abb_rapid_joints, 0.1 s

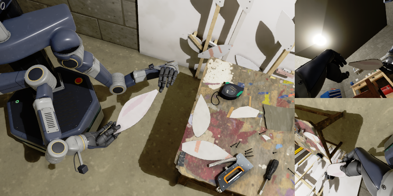R joints -66 93 97 66 -33 -96 75, 455 282 110, -24 96 18, 5 20 -98, 0, tips 15 42 124, 20 54 126, 4 54 125, -12 46 120, -27 50 110. L joints 71 39 6 60 129 -105 -69, 355 517 122, 78 -62 1, 3 1 -100, 24, tips 15 -28 124, 21 -67 126, 4 -66 125, -12 -67 121, -27 -69 110. Torso joints 20. Camera 820 247 928, -47 21 -86, 41 91 0
T_ROB_R: MoveAbsJ [-66.1,93.5,96.9,65.5,-33.3,-95.8,75.3], vmax, fine, tool0;
T_ROB_R: g_MoveTo 0.0;
T_ROB_R: Set_thumb [15.4,41.9,123.8];
T_ROB_R: Set_index [19.9,54.4,125.6];
T_ROB_R: Set_middle [3.8,53.6,125.4];
T_ROB_R: Set_ring [-11.8,45.6,120.0];
T_ROB_R: Set_little [-27.4,50.3,109.5];
T_ROB_L: MoveAbsJ [71.2,38.6,5.8,60.2,129.1,-104.6,-68.6], vmax, fine, tool0;
T_ROB_L: g_MoveTo 23.7;
T_ROB_L: Set_thumb [15.0,-27.5,124.3];
T_ROB_L: Set_index [20.9,-66.6,125.5];
T_ROB_L: Set_middle [4.3,-65.9,125.4];
T_ROB_L: Set_ring [-12.4,-66.8,121.4];
T_ROB_L: Set_little [-27.3,-69.0,109.6];
Set_torso [20.4];

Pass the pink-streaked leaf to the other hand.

T_ROB_R: Set_thumb [17.1,66.4,111.9];
T_ROB_R: Set_index [19.3,38.3,117.6];
T_ROB_R: Set_middle [4.9,45.5,121.3];
T_ROB_R: Set_ring [-11.9,45.7,120.0];
T_ROB_R: Set_little [-27.2,51.1,109.5];
T_ROB_L: MoveAbsJ [73.4,41.8,3.7,60.8,122.1,-101.4,-65.2], vmax, fine, tool0;
T_ROB_L: g_MoveTo 23.5;
T_ROB_L: Set_thumb [15.2,-27.6,124.6];
T_ROB_L: Set_index [20.3,-66.7,125.3];
T_ROB_L: Set_middle [4.7,-66.3,125.4];
T_ROB_L: Set_ring [-12.4,-66.9,121.3];
T_ROB_L: Set_little [-27.0,-68.4,109.4];
